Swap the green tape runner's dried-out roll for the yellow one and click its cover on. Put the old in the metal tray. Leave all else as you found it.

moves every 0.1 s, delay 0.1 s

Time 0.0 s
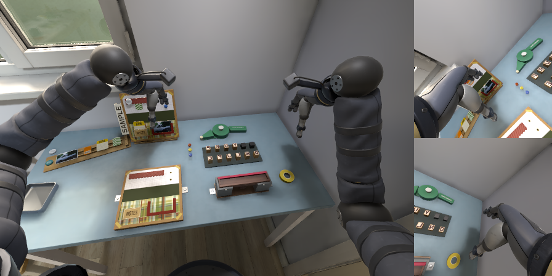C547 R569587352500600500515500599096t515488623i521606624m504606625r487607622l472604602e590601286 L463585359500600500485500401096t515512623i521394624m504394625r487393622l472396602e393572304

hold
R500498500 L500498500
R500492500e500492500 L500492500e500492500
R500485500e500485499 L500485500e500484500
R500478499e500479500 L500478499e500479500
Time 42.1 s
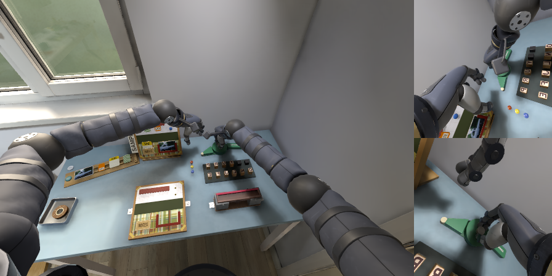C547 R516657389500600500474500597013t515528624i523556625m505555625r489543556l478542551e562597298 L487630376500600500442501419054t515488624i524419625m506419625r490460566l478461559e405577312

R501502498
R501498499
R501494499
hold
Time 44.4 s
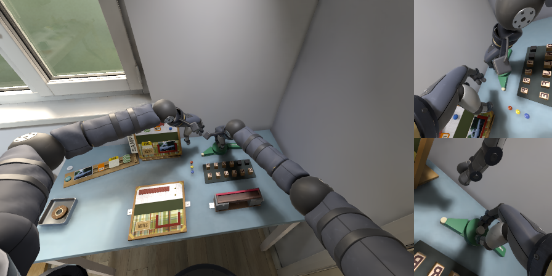C547 R516657388500600500475500597021t515524624i524562625m505560625r489543556l478542551e563598296 L487630375500600500442500419054t515488624i524419625m506419625r490460566l478461559e405577311

R500498500i500503500m500505500r500499502l500499501
R500496500t500502500r501497503l501498505
R500494500m501504500r500498506l500499504
R500494500t500497500i500506500m501506500r500499504l501497504
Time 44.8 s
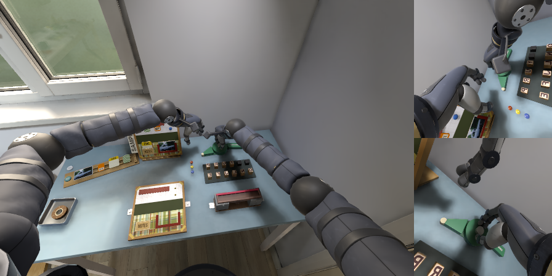C547 R516656388500600500475500597023t515527624i524565625m505565625r490541558l478540554e564598296 L487630375500600500442500419054t515488624i524419625m506419625r490460566l478461559e405577311

R500494500t500491500i500511500m501511500r500500503l501498503
R500493500t500496500i500505500m500504500r500500502l501499503
R500490500t500491500i500509500m500509500r500500502
R500486500t500485500i500514500m500514500r500500502
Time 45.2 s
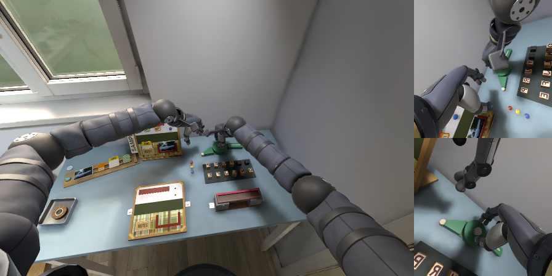C547 R516653388500600500475500597036t515521624i524573625m506572625r490540563l479539558e564597296 L487630375500600500442500419054t515488624i524419625m506419625r490460566l478461559e405577311

R500479500t500477500i500523500m500523500r500500502l500500502
R501472500r500500502
R500470500r500500502
R500472500e507489505
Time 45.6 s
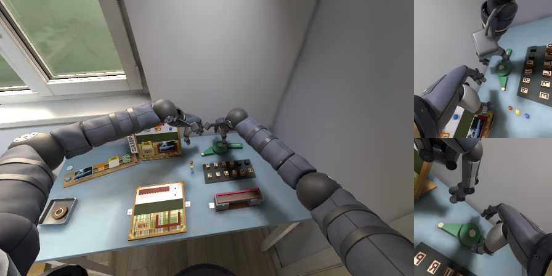C547 R516643388500600500475500597080t515499624i524595625m506594625r490540565l478539560e567595297 L487630375501600500442500419054t515488624i524419625m506419625r490460566l478461559e405577311

R500478500
R500485500
R500493500
hold
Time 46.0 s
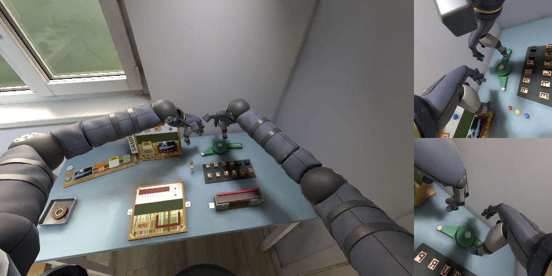C547 R516635388500600500475500597083t515497624i524596625m506596625r490540566l478539560e569592299 L487631375500600500442500419054t515488624i524419625m506419625r490460566l478461559e405577311

hold
hold
hold
hold
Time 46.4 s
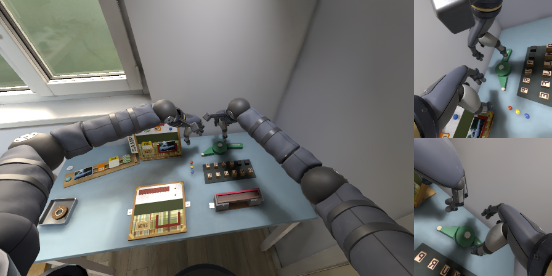C547 R516634388500600500475500597083t515497624i524596625m506596625r490540566l478539560e569592299 L487631375500600500442500419054t515488624i524419625m506419625r490460566l478461559e405577311

hold
hold
hold
hold
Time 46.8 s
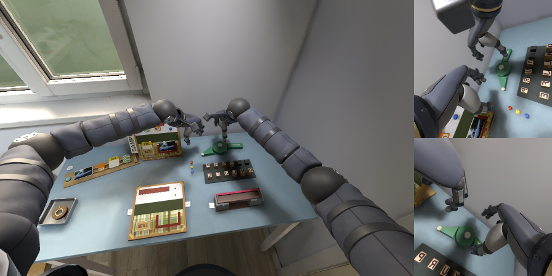C547 R516634388500600500475500597083t515497624i524596625m506596625r490540566l478539560e569592299 L487631375500600500442500419054t515488624i524419625m506419625r490460566l478461559e405577311

done
